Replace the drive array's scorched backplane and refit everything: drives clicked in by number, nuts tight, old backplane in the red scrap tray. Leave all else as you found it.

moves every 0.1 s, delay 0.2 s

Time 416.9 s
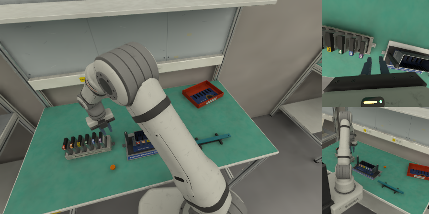C547 R430660356505600501588495547022e482541310

R494510499500505500500
R498504500
hold
hold
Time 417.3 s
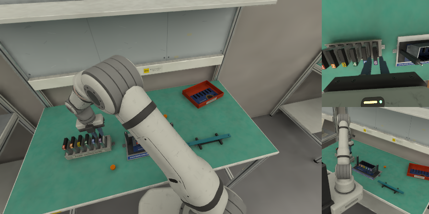C547 R420665355506600501597494525022e475547311

R501503501500501500500
R502509502
R502516502
R501519501
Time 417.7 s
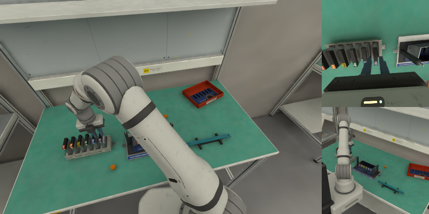C547 R420666355506600501597494525022e475548311

R501513500
hold
hold
R500499500501500501478
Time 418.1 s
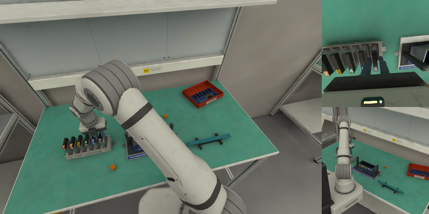C547 R421672356506600501597494524022e473551313

hold
R500500499500500500500
hold
hold
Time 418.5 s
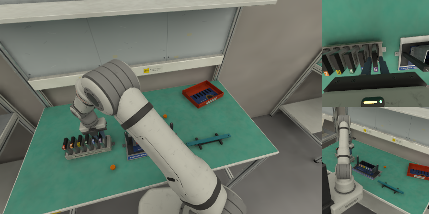C547 R421672356505600501597495524013e473551313

R500500500
R500498500
R499487500
R499473499
R498457499
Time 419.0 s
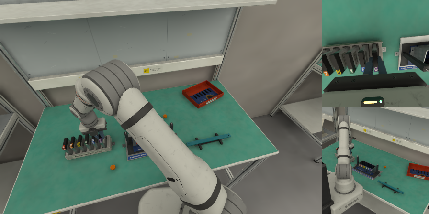C547 R421672356506600501597494524013e473551313

R499447499
R503443500
R510446501
R526458504
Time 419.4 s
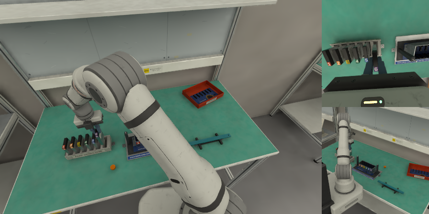C547 R420656355505600501597494524013e478543308

R541473507499500501500
R551486508
R555495509
R555500509500500501500
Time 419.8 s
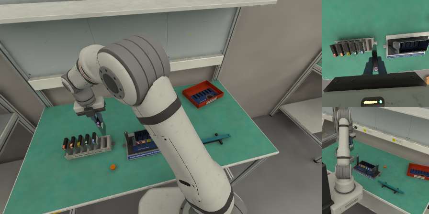C547 R431637357505600501597495524013e490533304

R556500509
R556500509
R555500509500500500500
R555500509500500501500
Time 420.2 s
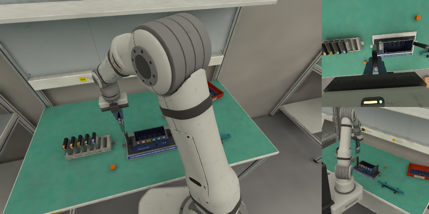C547 R455637361503600500597497524013e504526302

R556499508
R556500509
R554504509500500500500
R547518508500500501500
